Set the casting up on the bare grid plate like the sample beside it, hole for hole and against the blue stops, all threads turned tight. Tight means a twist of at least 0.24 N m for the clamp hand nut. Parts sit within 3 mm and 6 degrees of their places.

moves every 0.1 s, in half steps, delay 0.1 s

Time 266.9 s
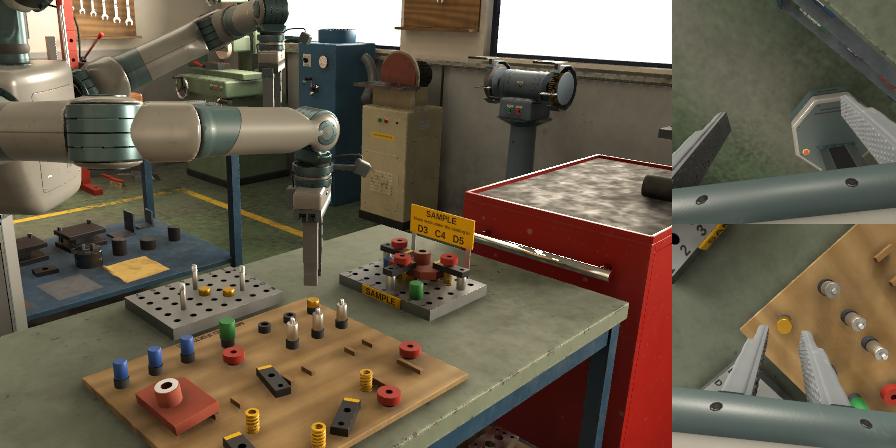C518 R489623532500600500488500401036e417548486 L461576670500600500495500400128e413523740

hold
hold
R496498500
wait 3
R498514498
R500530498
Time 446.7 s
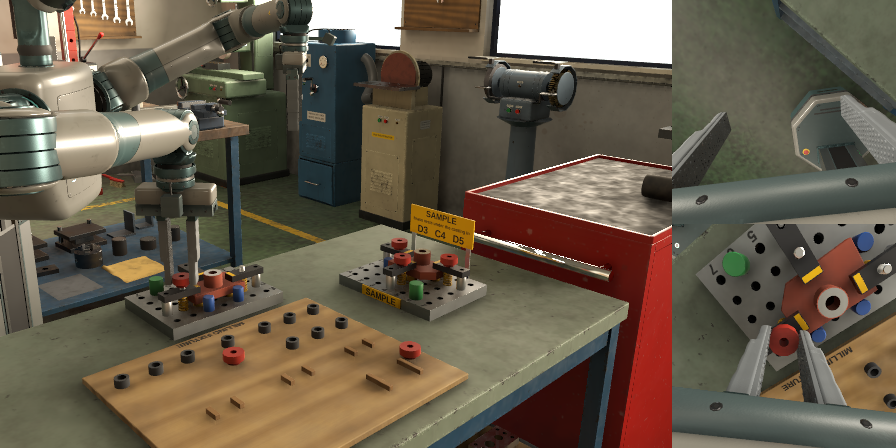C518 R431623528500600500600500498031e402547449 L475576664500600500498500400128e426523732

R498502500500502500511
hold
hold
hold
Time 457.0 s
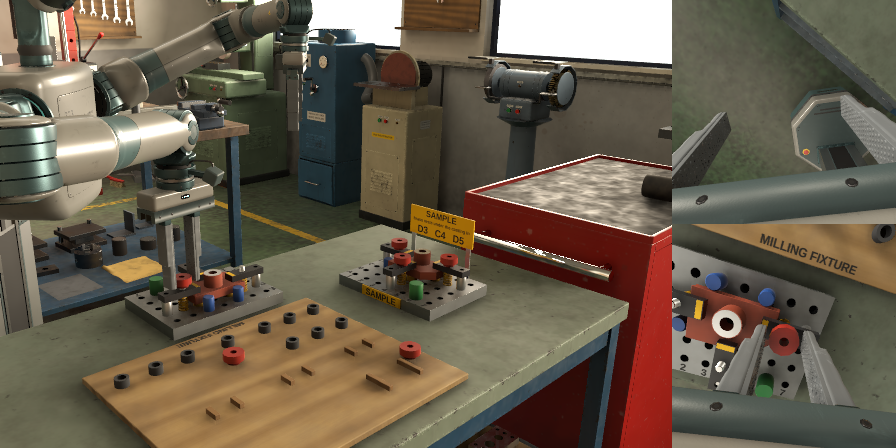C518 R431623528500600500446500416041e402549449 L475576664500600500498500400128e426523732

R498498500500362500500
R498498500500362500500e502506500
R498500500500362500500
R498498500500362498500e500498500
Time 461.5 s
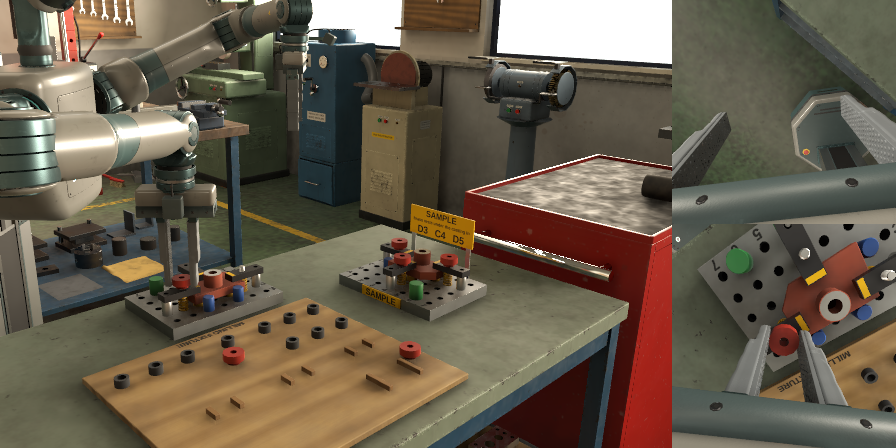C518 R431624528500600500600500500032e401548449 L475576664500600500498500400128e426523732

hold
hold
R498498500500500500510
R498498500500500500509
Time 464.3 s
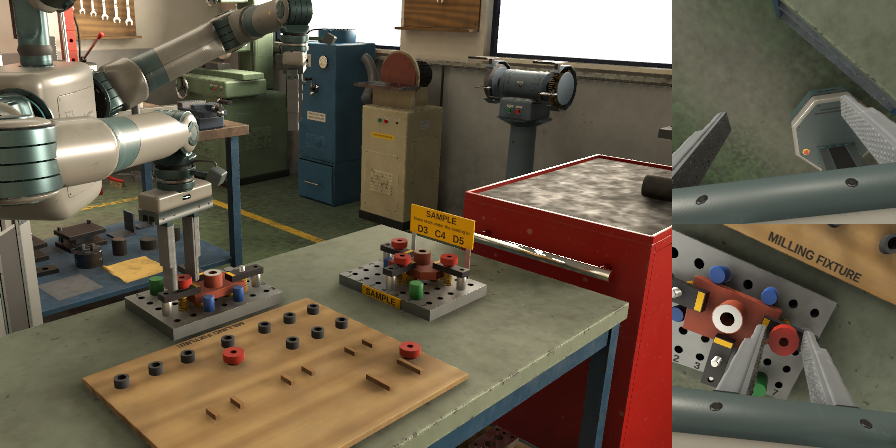C518 R431624528500600500455500411041e401550449 L475576664500600500498500400128e426523732

R498498502500362500500e504502502
R498500502500362500500
R498498500500362500500
R498498500500362500500e502500500
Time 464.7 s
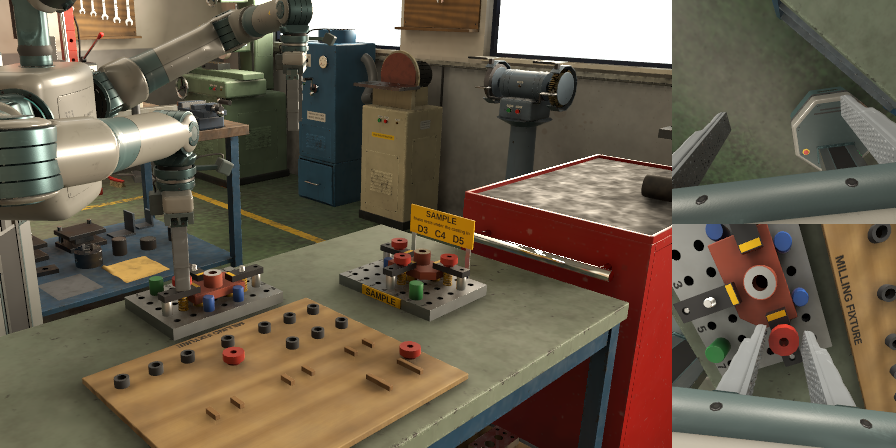C518 R432624528500600500536500407041e402550449 L475576664500600500498500400128e426523732

R498498500500370498500
R498498500500408498500
R498498500500452500500
R498498500
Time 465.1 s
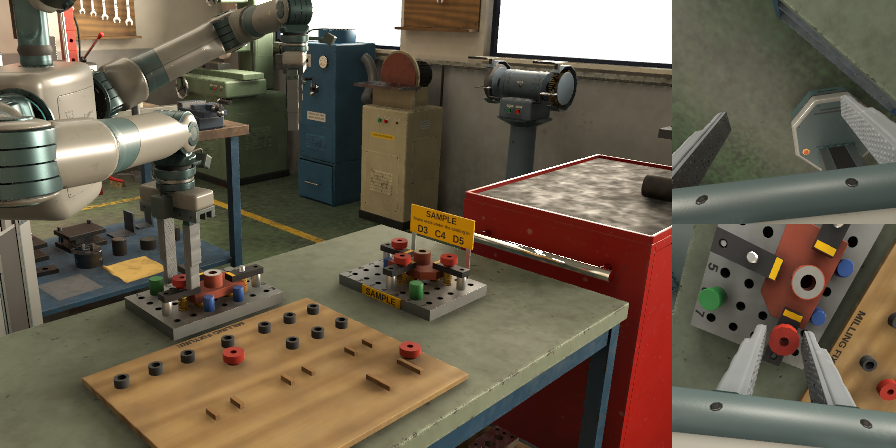C518 R431624528500600500587500451041e401550449 L475576664500600500498500400128e426523732

R498498500500498500482
hold
hold
hold
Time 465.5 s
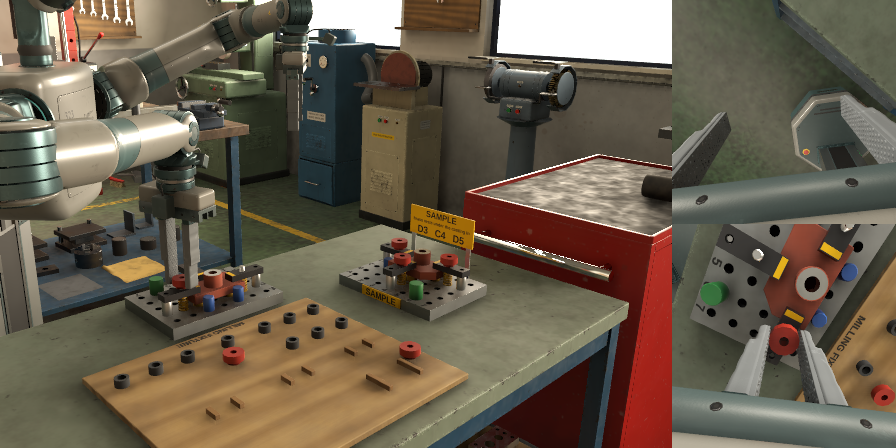C518 R431624528500600500588500453032e401551449 L475576664500600500498500400128e426523732

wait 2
R498498502500546500500
R498498502500592500500e504496504
R498498500500626500500
R498498500500636500500
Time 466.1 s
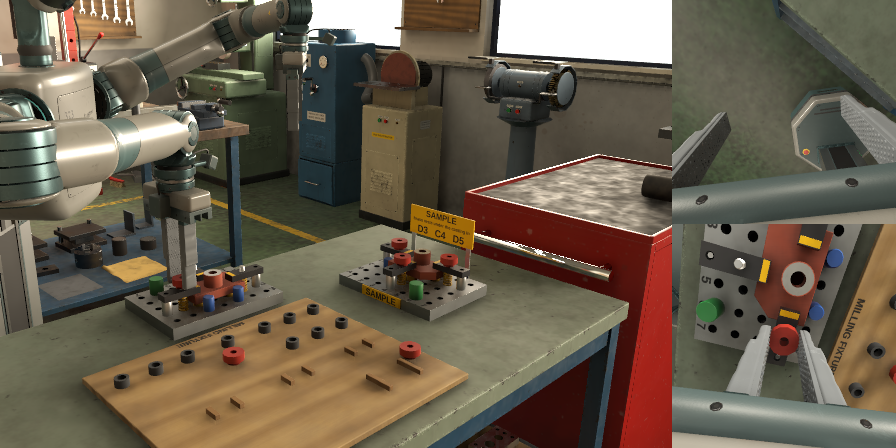C518 R431624528500600500569500428031e401551449 L475576664500600500498500400128e426523732

R498498500500638500500e502498502
R498498500500638500500
R498498500500638500490e504496504
R498498500500638500500
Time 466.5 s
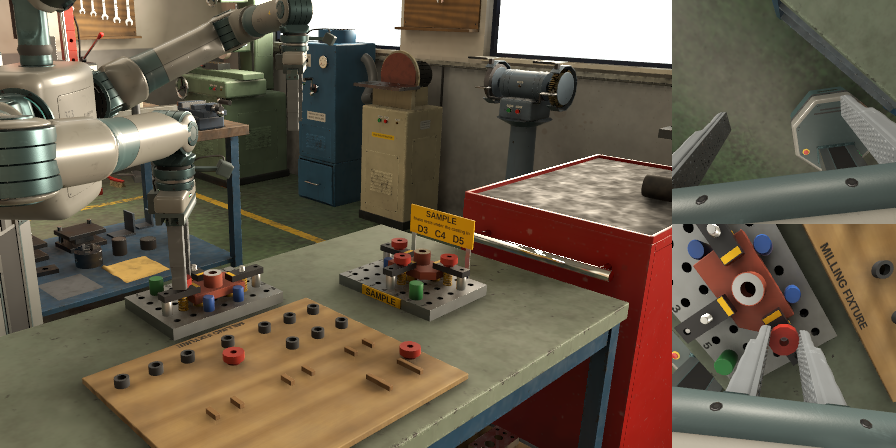C518 R431624528500600500494500400031e401550449 L475576664500600500498500400128e426523732

R498498500500638500500e504496504
R498498500500638500500
R498498500500638500500e504494504
R498498500500638500500
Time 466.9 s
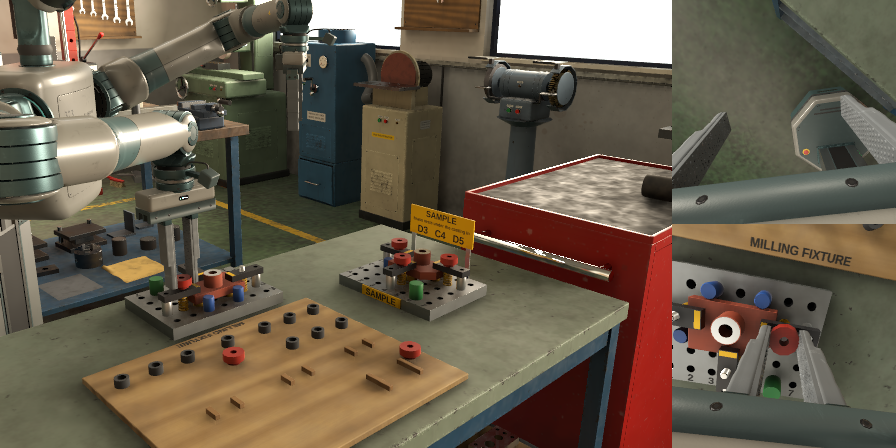C518 R431624528500600500422500437031e402550449 L475576664500600500498500400128e426523732

R498498500500638500500
R498498500500640500500e502498500
R498498500500640500500
R498498500500638500500e502490502
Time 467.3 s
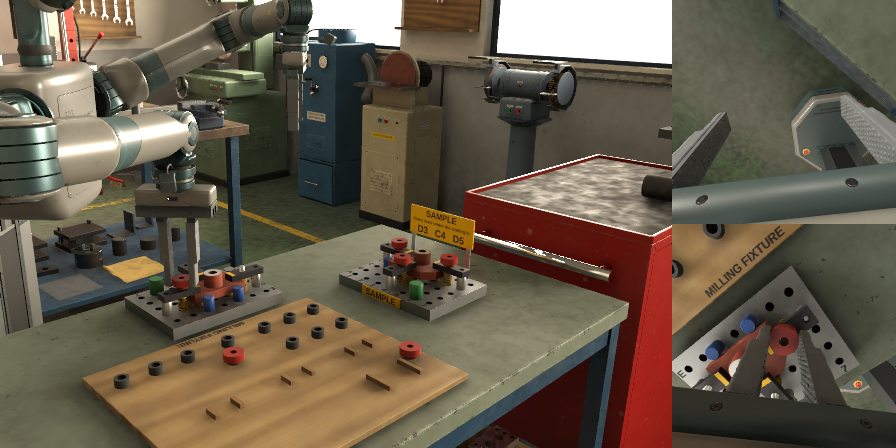C518 R431624528500600500401500516031e402549449 L475576664500600500498500400128e426523732

R498498500500638500500
R498498500500638500500
R498498500500638500500
R498498500500638500500e500498498
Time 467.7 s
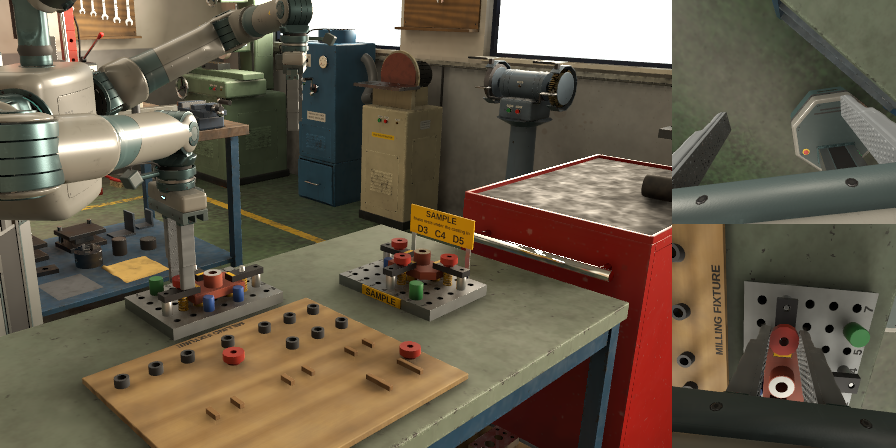C518 R431624528500600499445500584031e402548449 L475576664500600500498500400128e426523732

R498498500500638500500
R498498500500638500500e500494500
R498498500500638500500
R498498500500638500500
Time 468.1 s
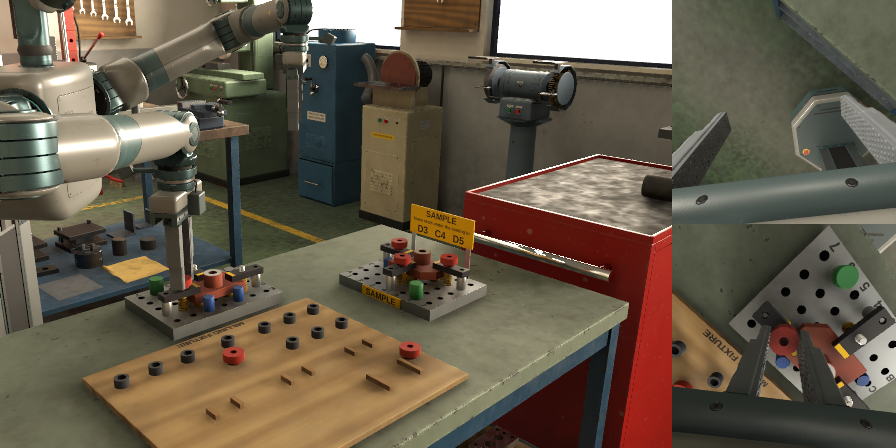C518 R431624528500600500525500597031e402548449 L475576664500600500498500400128e426523732

R498498500500638500500e500496500
R498498500500638500500
R498498500500638500500
R498498500500632500500e500496500
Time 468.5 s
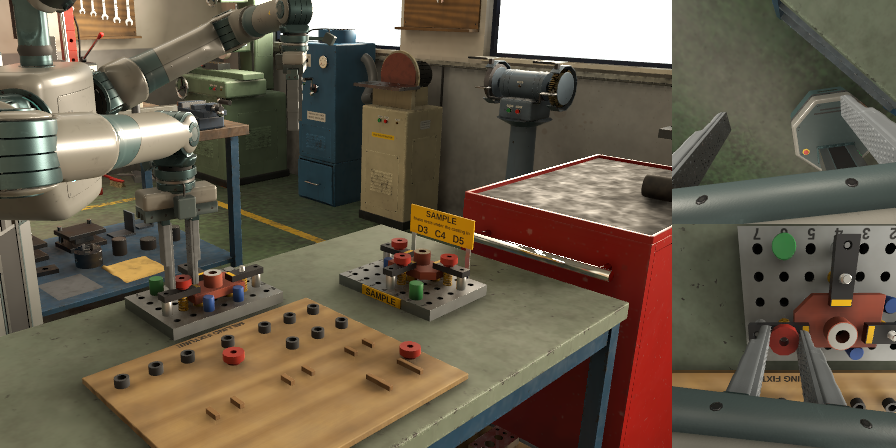C518 R431624528500600500588500547031e402548449 L475576664500600500498500400128e426523732

R498498500500594500500
hold
hold
hold
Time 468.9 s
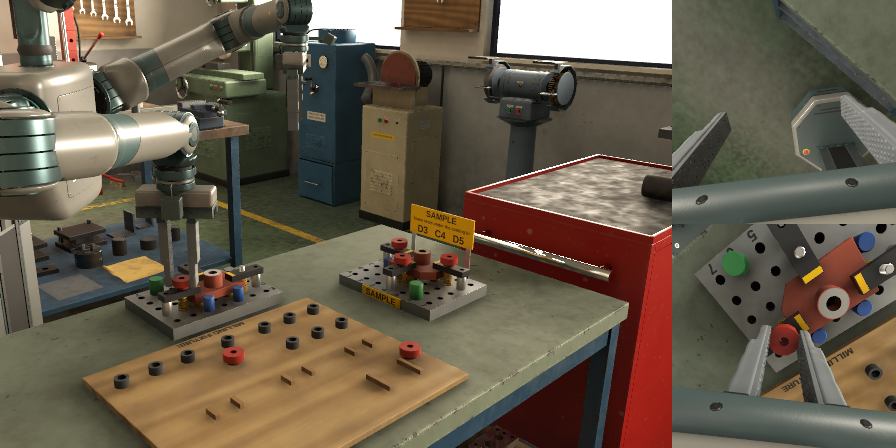C518 R431624528500600500600500498031e401547449 L475576664500600500498500400128e426523732

hold
R498498500500500500511
hold
R498498502500492500500
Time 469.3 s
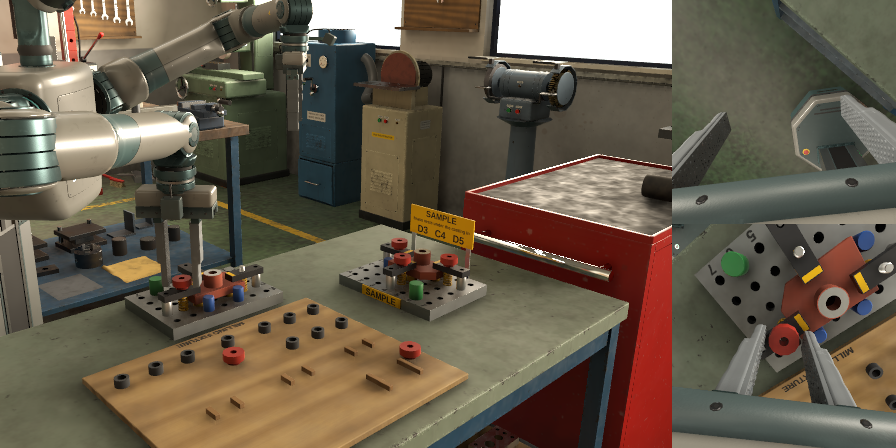C518 R431624528500600500600500497042e401547449 L475576664500600500498500400128e426523732

R498498502500454500500
R498500502500410500500
R498500500500378500500e504504502
R498500500500366498500
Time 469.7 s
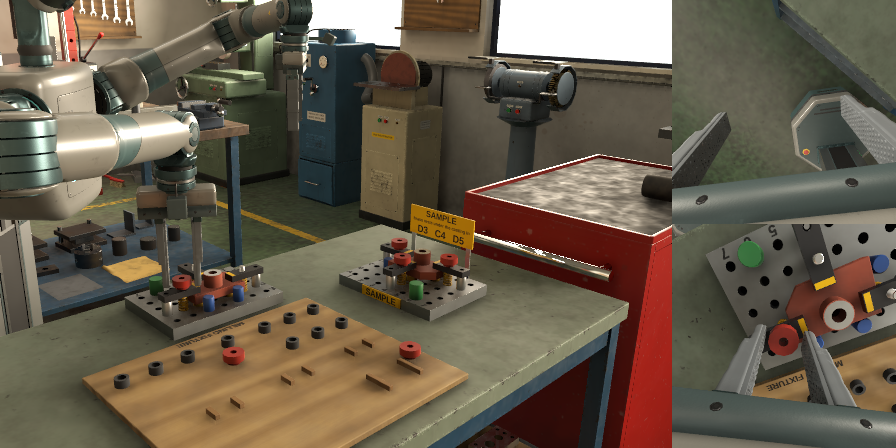C518 R432624528499600500596500529042e402548449 L475576664500600500498500400128e426523732

R498498500500362498500e502498502
R496498500500362500500
R498498500500362500500
R498498500500362500500e502504500
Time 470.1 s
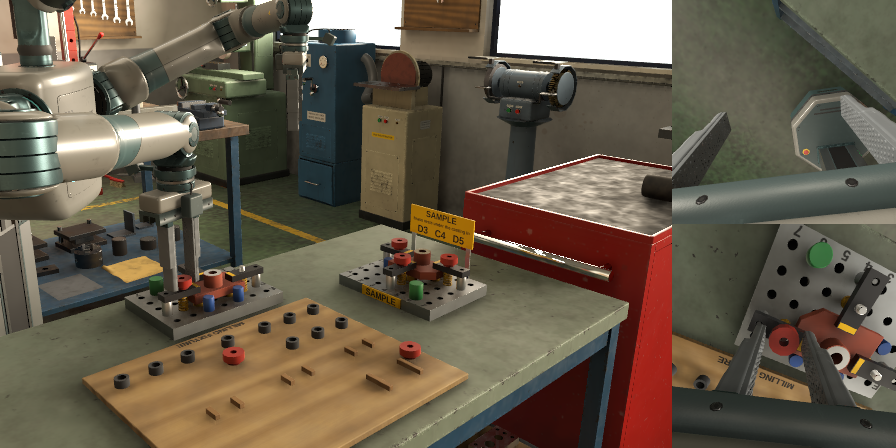C518 R431624528500600500543500590042e402548449 L475576664500600500498500400128e426523732

R498498500500362500500
R498498500500362500500e502498500
R498498500500362500500
R498498502502362500500
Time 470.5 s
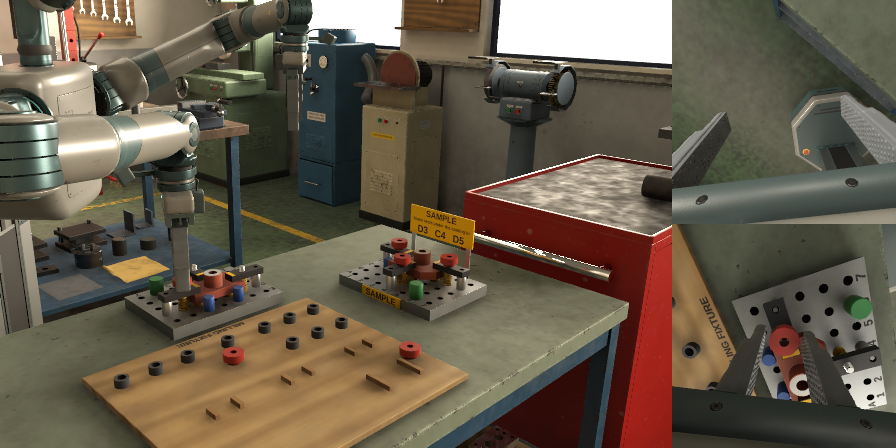C518 R431624528500600500462500593042e402549449 L475576664500600500498500400128e426523732

R498498502502362500500e500502500
R498498500500362500500
R498498500500362498500
R498498500500362500500e502502500
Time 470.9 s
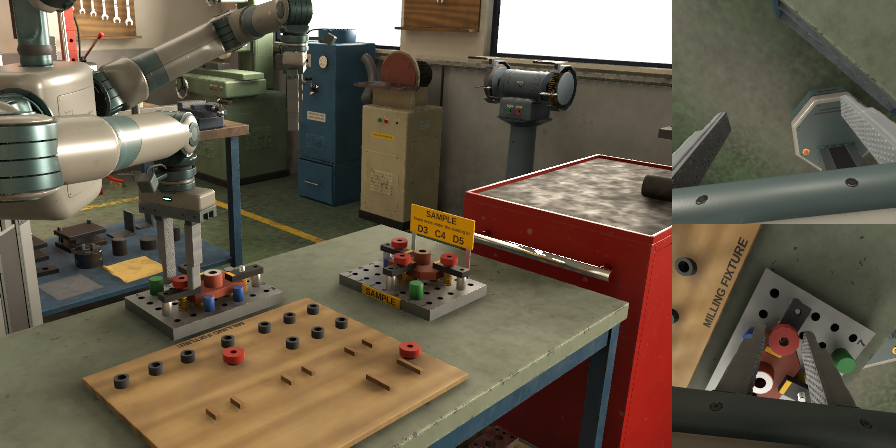C518 R431624528500600500406500535042e402549449 L475576664500600500498500400128e426523732

R498500500500362500500
R498498500500362500500
R498498500500362500500e502498502
R498498500500362500500
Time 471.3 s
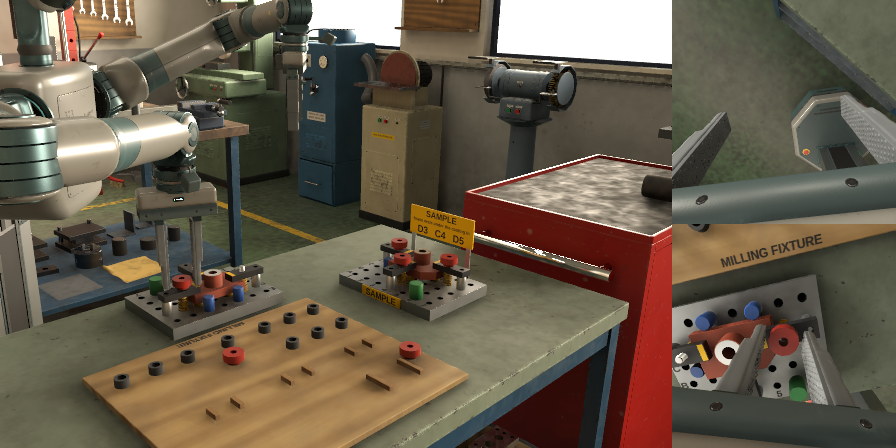C518 R431624528500600500411500454042e402550449 L475576664500600500498500400128e426523732

R498498502500362500500
R498498502500362500500
R498498500500362500500e504502504
R498500500500362500500
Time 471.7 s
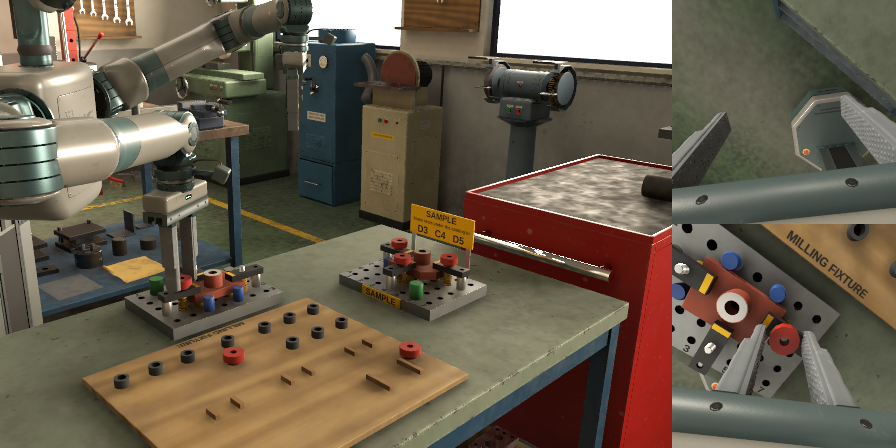C518 R431624528500600500474500403042e402550449 L475576664500600500498500400128e426523732

R498498500500362500500
R498500500500362500500e502504500
R498498500500362500500
R498498500500370498500e502496504
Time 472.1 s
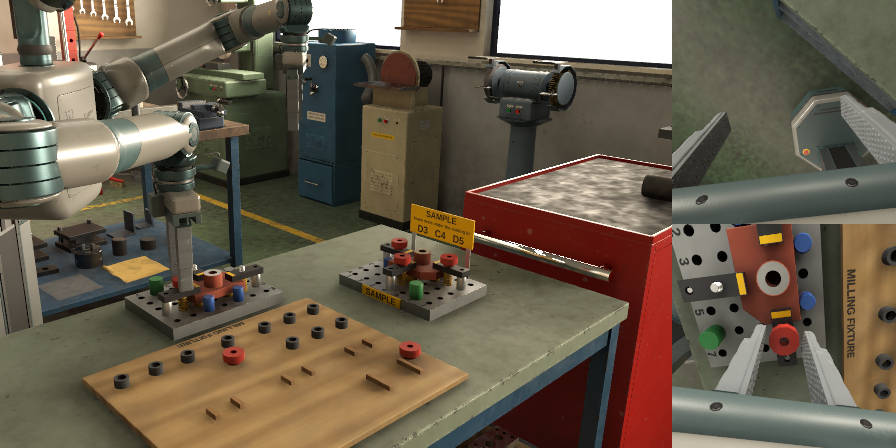C518 R431624528500600500554500416042e402551449 L475576664500600500498500400128e426523732

R498498500500408498500
R498498500500452500500
hold
R498498502500498500481
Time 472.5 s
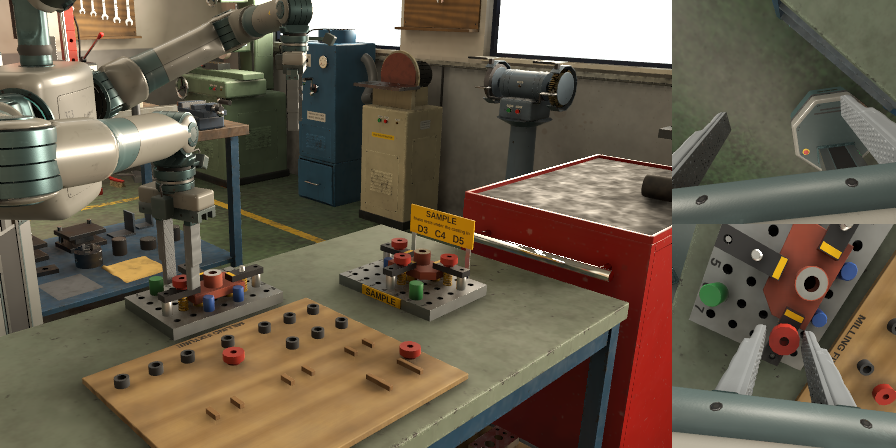C518 R431624528500600500588500453042e401550449 L475576664500600500498500400128e426523732

hold
hold
hold
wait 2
R498498500500546500500
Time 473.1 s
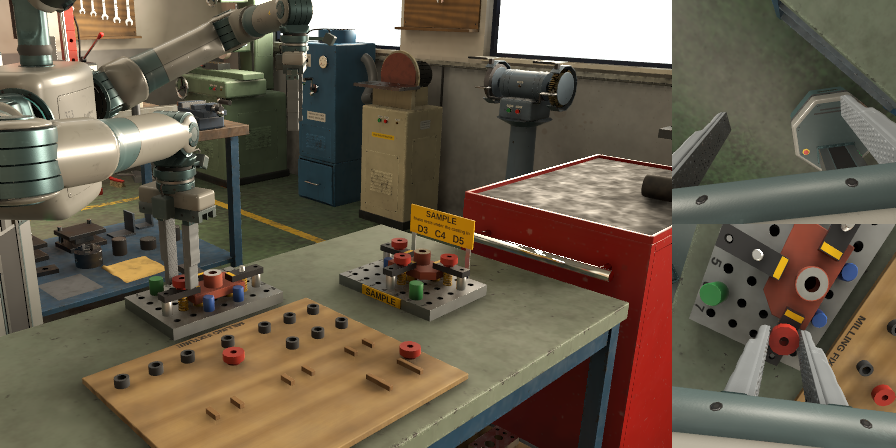C518 R431624528500600500588500453033e402550449 L475576664500600500498500400128e426523732

R498498500500592500500
R498498500500628500500e502496504
R498498500500636500500
R498498500500638500500
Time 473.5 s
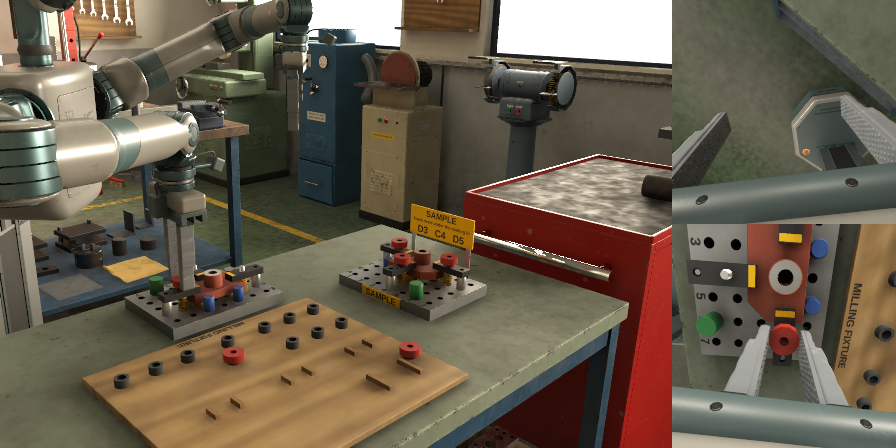C518 R431624528500600500553500415033e401550449 L475576664500600500498500400128e426523732

R498498500500638500500
R498498500500638500500e502496502
R498498500500638500500
R498498500500638500500
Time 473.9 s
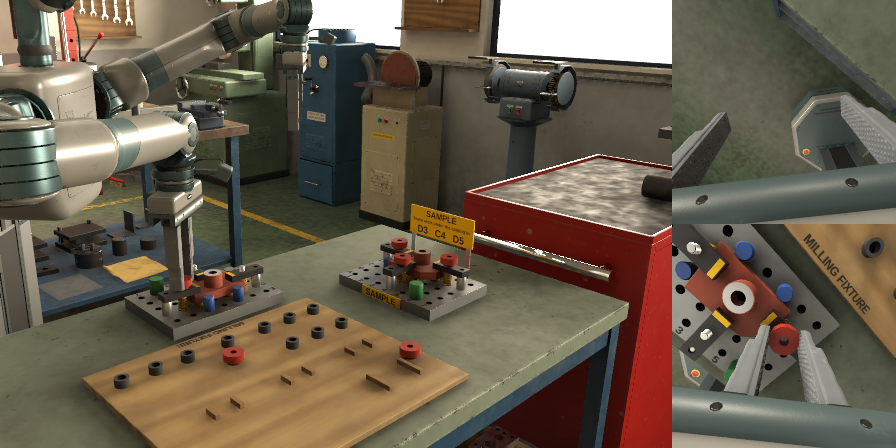C518 R431624528500600500473500404033e401550449 L475576664500600500498500400128e426523732

R498498500500638500500e504498504
R498498500500638500500
R498498500500638500500
R498498500500638500500e502496500
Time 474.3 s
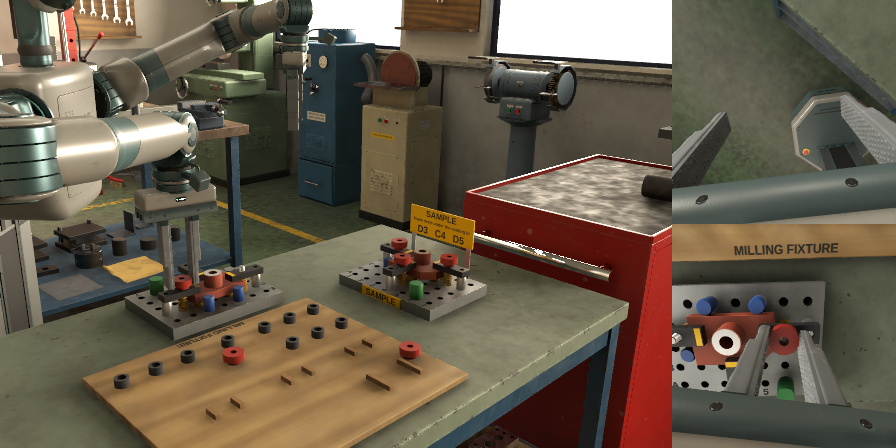C518 R431624528500600500411500455033e401550449 L475576664500600500498500400128e426523732

R498498500500638500500
R498498500500638502500
R498498500500638502500e502494500
R498498500500638500500
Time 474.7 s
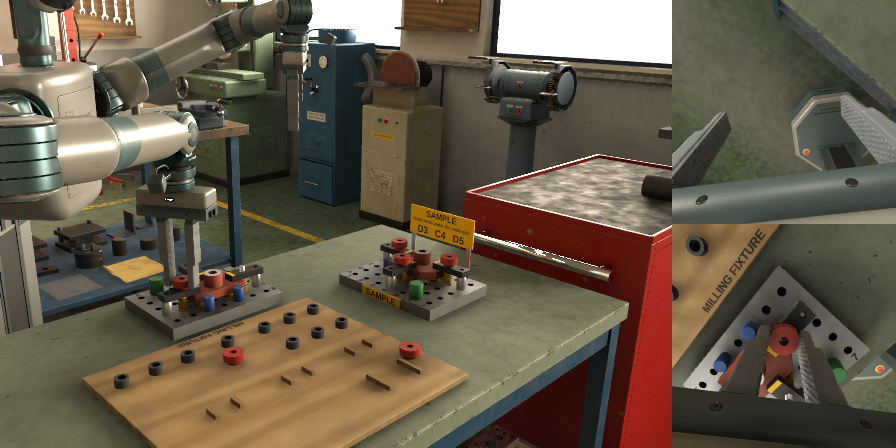C518 R431624528500600500407500536033e402549449 L475576664500600500498500400128e426523732

R498498500500638500500
R498498500500638500500
R498498500500638500500e502496502
R496498500500638500500
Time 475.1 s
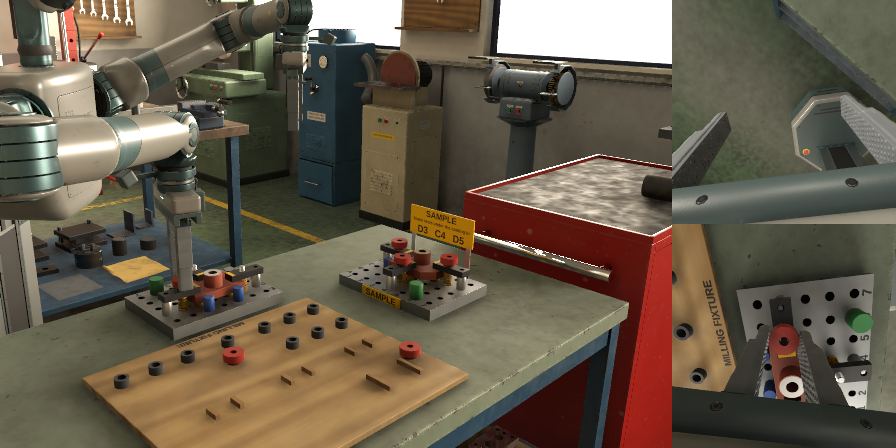C518 R432624528500600500463500593033e402549449 L475576664500600500498500400128e426523732

R496498500500638500500
R496498500500638500500e502498502
R496498500500638500500
R496498500500638500500
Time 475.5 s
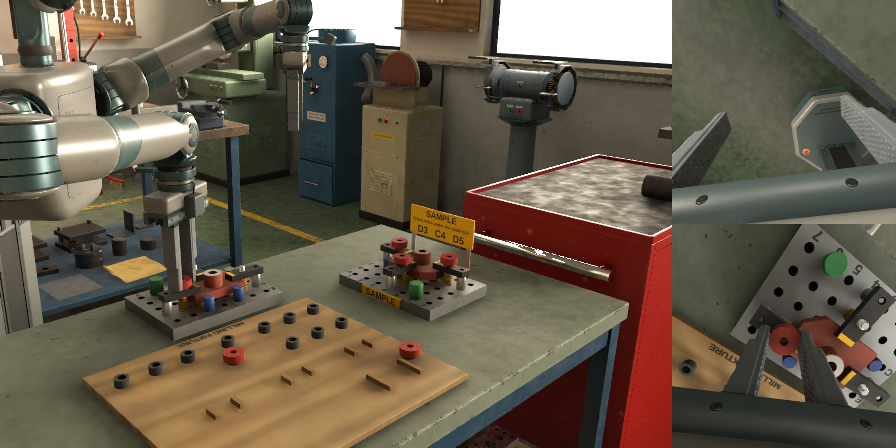C518 R432624528500600500544500590033e402549449 L475576664500600500498500400128e426523732

R498498500500638500500e504496504
R498498500500638500500
R498498502500632500500
R498498502500592500500
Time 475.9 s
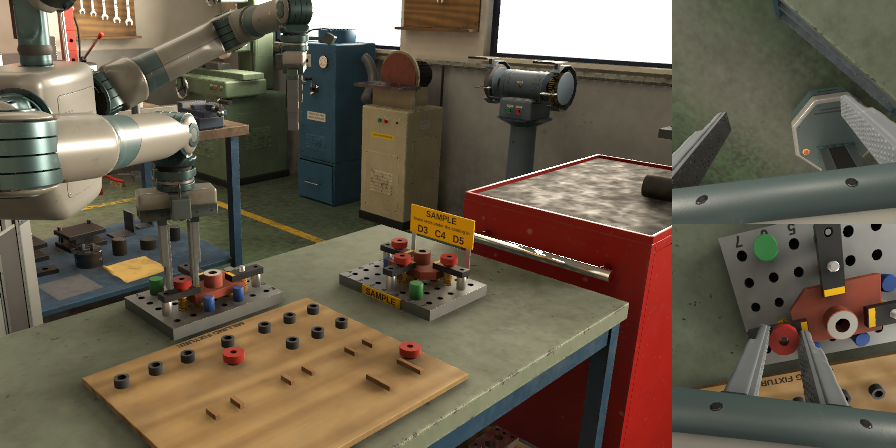C518 R431624528500600500596500528033e402548449 L475576664500600500498500400128e426523732

R498498502500548500500
hold
hold
hold
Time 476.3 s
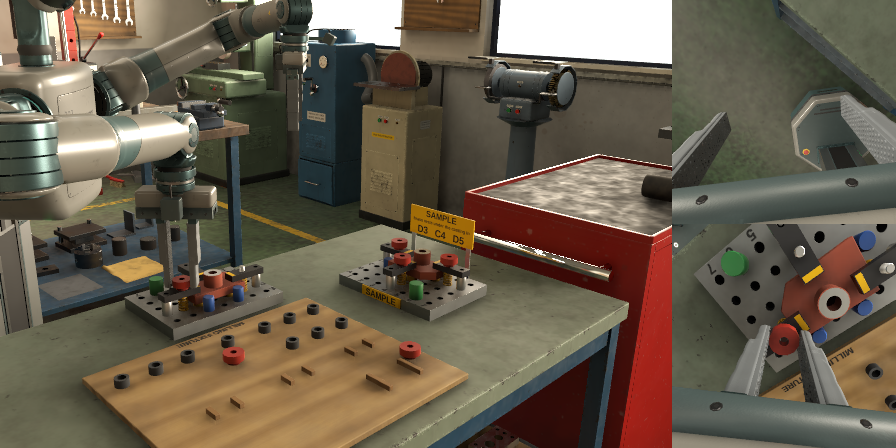C518 R431624528500600500600500498033e402548449 L475576664500600500498500400128e426523732

R498498502500500500510
R498498502500500500508
hold
hold
R498500500500492500500
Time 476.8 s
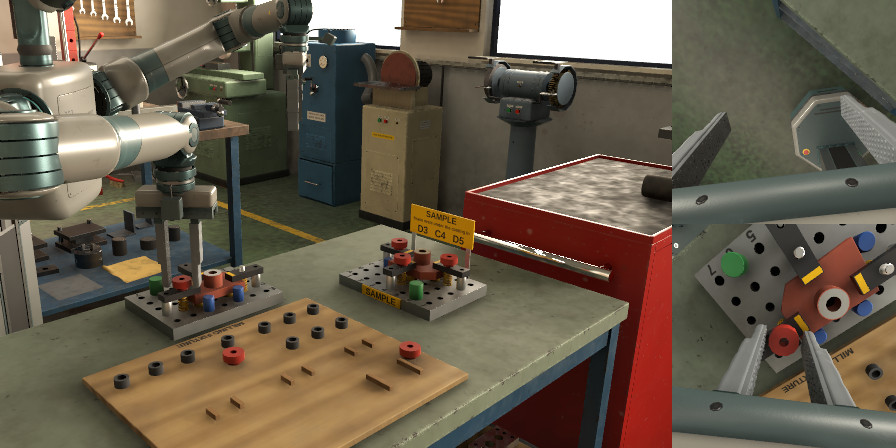C518 R431624528500600500600500498041e402548449 L475576664500600500498500400128e426523732

R498500500500456500500e500496498
R498498500500414500500
R498498500500382500500
R498498500500372500500e500500498
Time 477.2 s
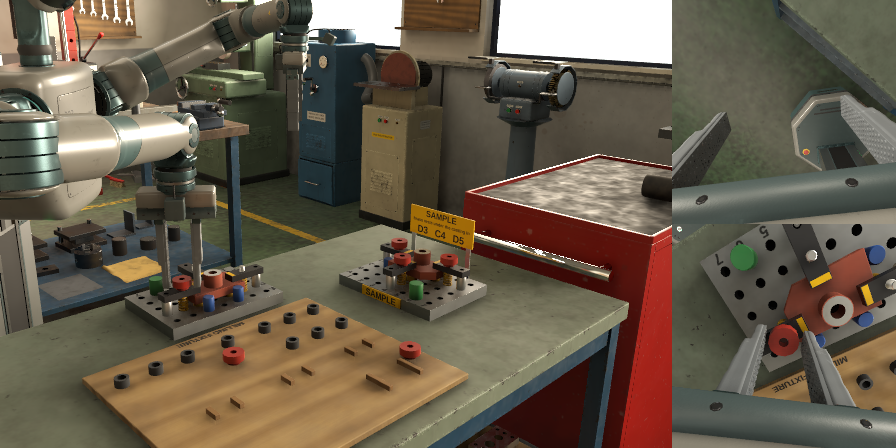C518 R432624528500600500598500520041e402548449 L475576664500600500498500400128e426523732

R498498500500368500500
R498498500500368500500
R496498500500368500500e500502498
R498498500500368500500
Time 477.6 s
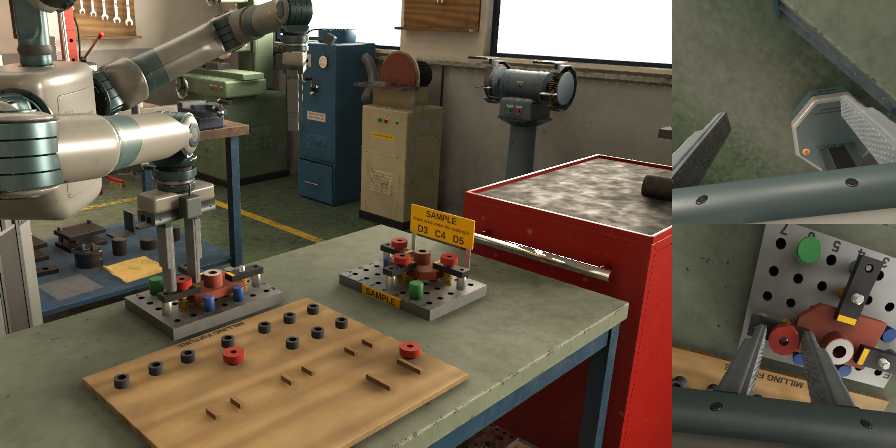C518 R431624528500600500556500583041e402548449 L475576664500600500498500400128e426523732

R498498500502368500500
R498498500500368500500e500500498
R498498500500368500500
R498498502500368500500
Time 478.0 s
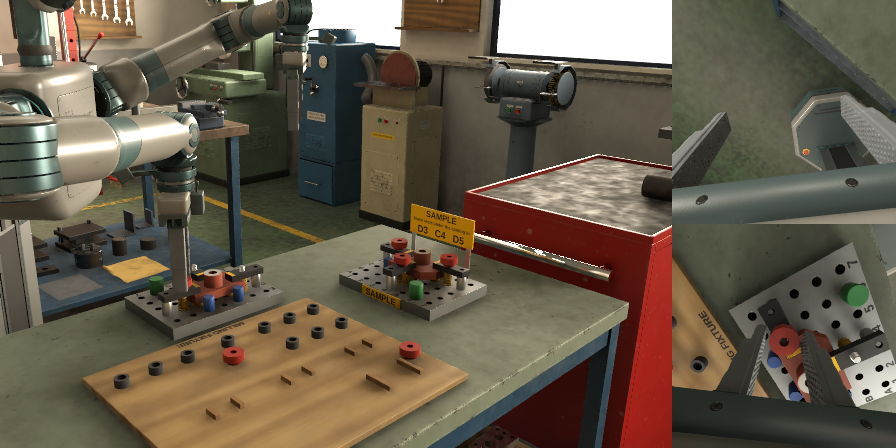C518 R431624528500600500480500598041e402549449 L475576664500600500498500400128e426523732

R498498502500368500500e504502502
R498500502500370500500
R498498500500370500500
R498498500500368500500e500500498
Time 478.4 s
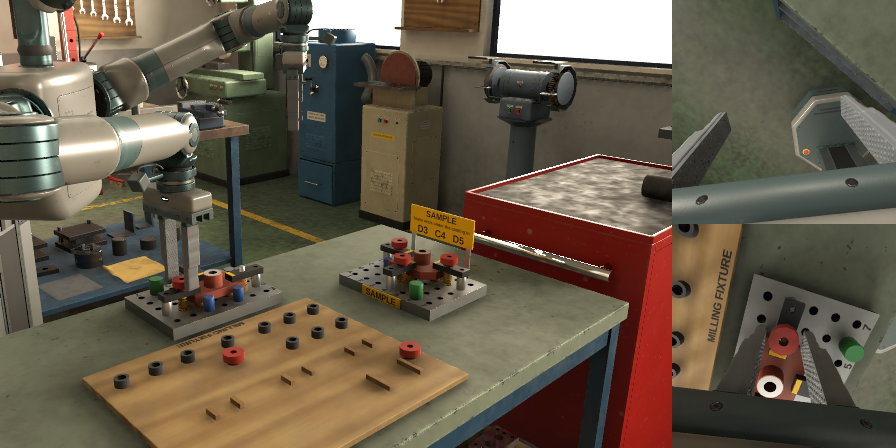C518 R431624528500600500416500554041e402549449 L475576664500600500498500400128e426523732

R498498500502368500500
R498498500502368500500
R498500500500368500500e500502498
R498500500500368500500
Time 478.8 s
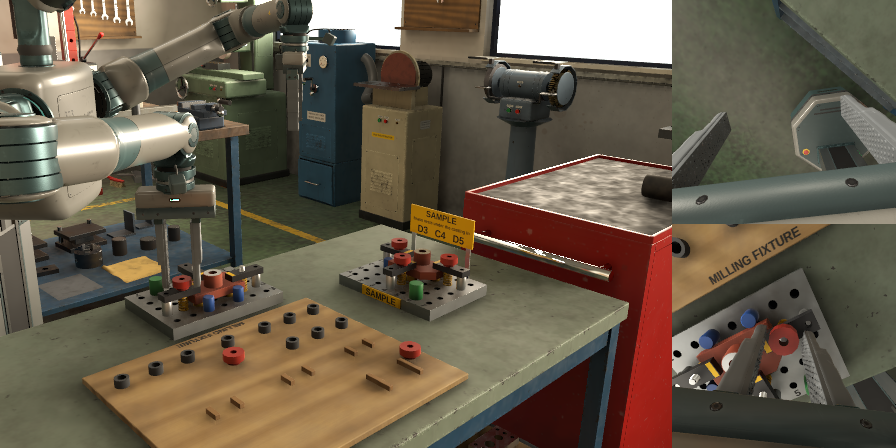C518 R431624528500600500402500478041e402550449 L475576664500600500498500400128e426523732

R498498502500368500500
R498498502500368500500e504502502
R498498500500368498500
R498498500500368498500
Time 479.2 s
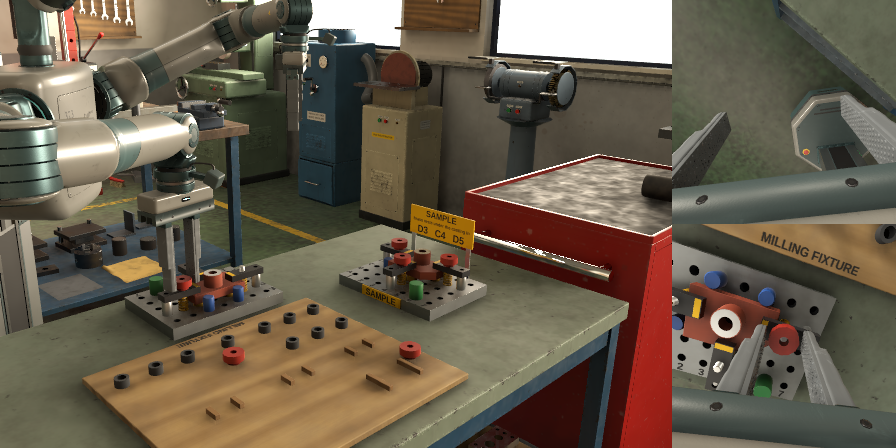C518 R431624528500600500448500415041e402550449 L475576664500600500498500400128e426523732

R498498500500368500500e504500504
R498498500500376500500
R500498500500412500500
hold
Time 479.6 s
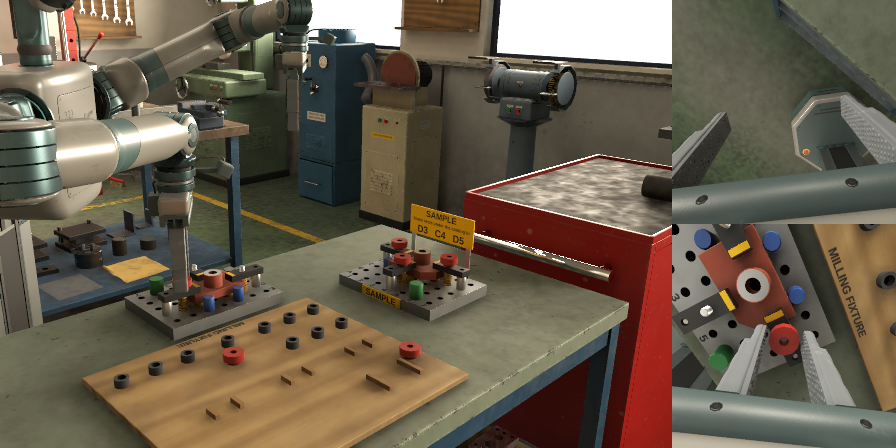C518 R431624528500600500523500403041e402550449 L475576664500600500498500400128e426523732

hold
R498498500500498500482
hold
hold
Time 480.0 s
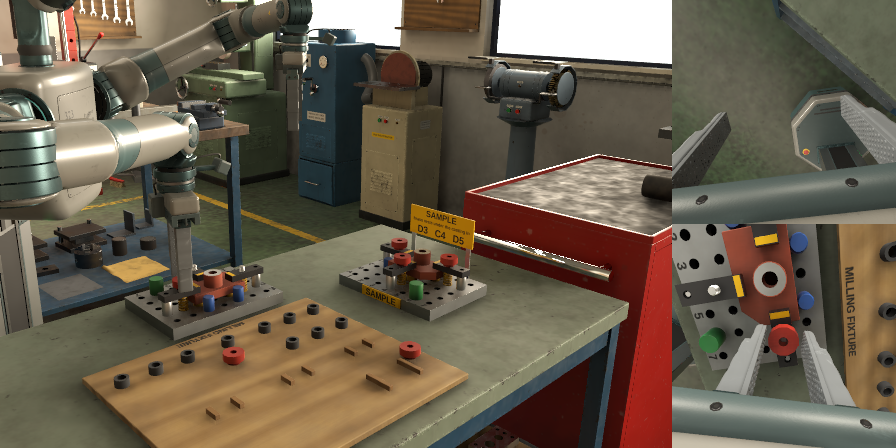C518 R432624528500600500542501409036e401550449 L475576664500600500498500400128e426523732

R498498500
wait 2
R498500500498544500490
R498500500498586500500e504498500
R498500500498618500500
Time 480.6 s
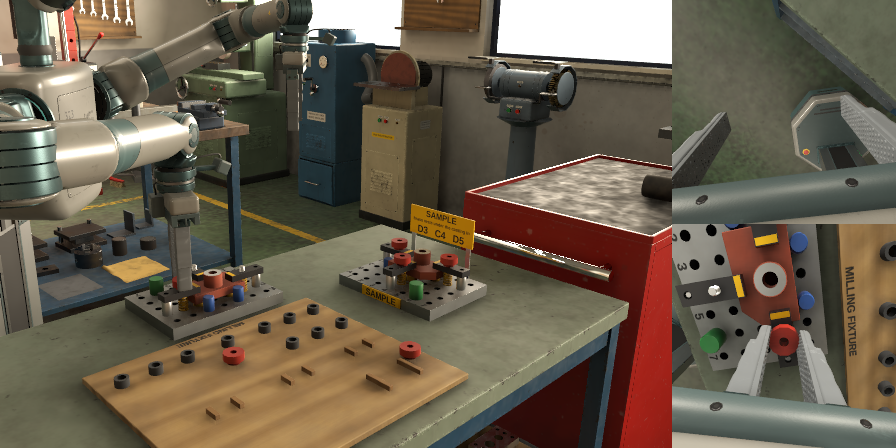C518 R431624528500600501537501407031e401551449 L475576664500600500498500400128e426523732

R498500500498624500500e506494504
R498500500498626500500
R498500500500628500500
R498500500500628500500e502496502
